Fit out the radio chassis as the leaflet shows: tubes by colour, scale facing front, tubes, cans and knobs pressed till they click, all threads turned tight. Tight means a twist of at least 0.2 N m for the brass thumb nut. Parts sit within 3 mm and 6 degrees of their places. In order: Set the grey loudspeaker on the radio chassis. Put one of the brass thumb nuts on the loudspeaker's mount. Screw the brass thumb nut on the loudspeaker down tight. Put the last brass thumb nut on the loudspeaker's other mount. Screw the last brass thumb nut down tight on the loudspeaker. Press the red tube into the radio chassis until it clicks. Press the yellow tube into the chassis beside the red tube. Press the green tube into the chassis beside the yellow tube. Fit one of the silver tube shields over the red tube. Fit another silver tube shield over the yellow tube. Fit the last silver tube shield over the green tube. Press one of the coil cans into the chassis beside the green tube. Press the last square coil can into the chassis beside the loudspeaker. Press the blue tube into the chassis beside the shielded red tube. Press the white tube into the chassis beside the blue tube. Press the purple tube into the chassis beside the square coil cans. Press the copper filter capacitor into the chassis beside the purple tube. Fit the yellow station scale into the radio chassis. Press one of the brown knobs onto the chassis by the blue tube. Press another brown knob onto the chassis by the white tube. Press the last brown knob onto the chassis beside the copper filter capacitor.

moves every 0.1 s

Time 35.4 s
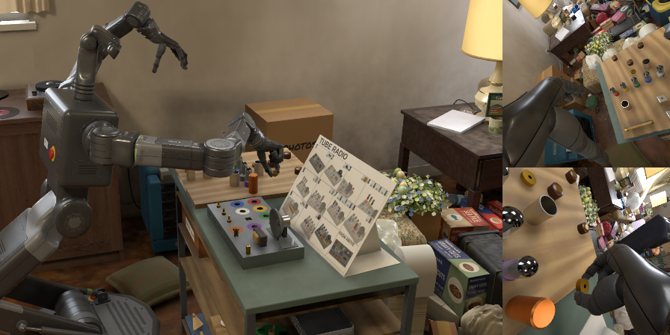C523 R523725778530593477564499577010t516529624i516564626m507545563r490543556l478541551e479678694 L429647833500600500412500452096t515512623i521394624m504394625r487393622l472396602e355635869

R502497446500515501500
R502497446500515501500e495496463
R501496447499515500500e493495465
R501495446499515500500e491496466
R501496446499515501500e489497465
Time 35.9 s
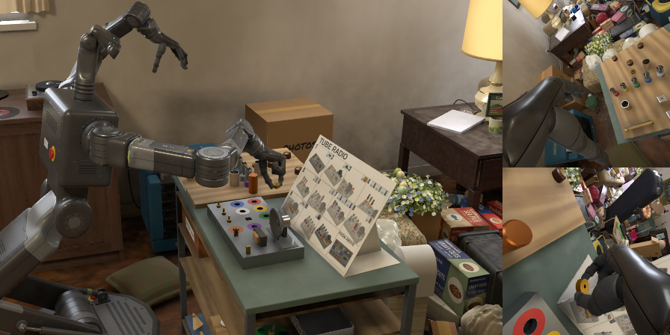C523 R524724752523593470581499559011t516529624i516563625m507545563r490543556l478541551e476676674 L429647833500600500412500452096t515512623i521394624m504394625r487393622l472396602e355635869

R502497446499515501500e488497466
R502496448500514500500
R502496447500514500500
R501496446499515500500
R501496447499515501500
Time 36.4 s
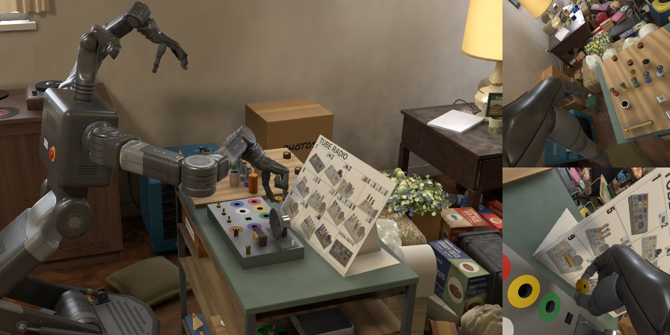C523 R525723722514593465594499535011t516529624i516563625m507545563r490543556l478541551e468675656 L429647833500600500412500452096t515512623i521394624m504394625r487393622l472396602e356635869

R502496447500515500500
R501499450500514500500
R501503455499512500500
R500510470499508500500
R500515487500504500500
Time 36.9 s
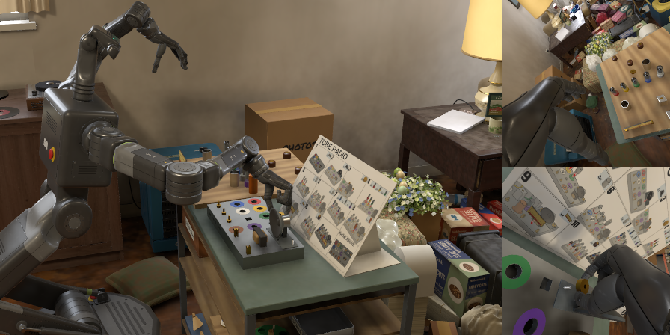C523 R525725697505593463599500512011t516529624i516563625m507545563r490543556l478541551e459675644 L429647833500600500412500452096t515512623i521394624m504394625r487393622l472396602e356635869

R499511496
hold
hold
hold
hold
hold
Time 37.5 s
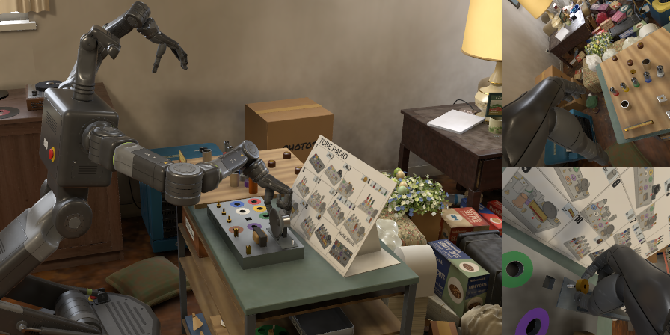C523 R526727697504593463599500511011t516529624i516563625m507545563r490543556l478541551e459675643 L429647833500600500412500452096t515512623i521394624m504394625r487393622l472396602e356635869

R499498502e502496502
hold
hold
hold
hold
R498499501499500499500
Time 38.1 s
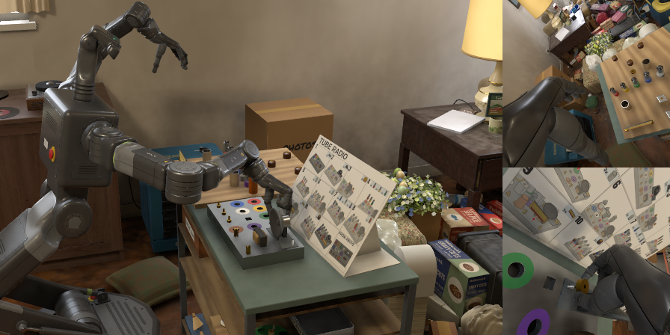C523 R526727697504593463599500511011t516529624i516563625m507545563r490543556l478541551e459674644 L429647833500600500412500452096t515512623i521394624m504394625r487393622l472396602e356635869

R497499502498500499500
R497501501
R499502500
R499503500
R499503500
